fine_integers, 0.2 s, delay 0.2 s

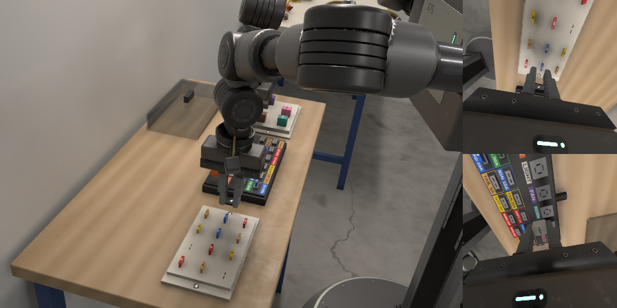R 499 -49 90, 0 0 -100, 96 -27 0, 25. L 527 211 80, 0 0 -100, 96 -26 0, 16. Camera 551 938 639, -2 -85 -53, -100 -1 7
49926,-4944,8983,-24987,-19040,90,2466,52669,21143,7975,-24951,-19065,18,1587

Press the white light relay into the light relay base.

53595,2144,8332,-25003,-19063,-8,0,54128,24143,5895,-24947,-19079,7,1587
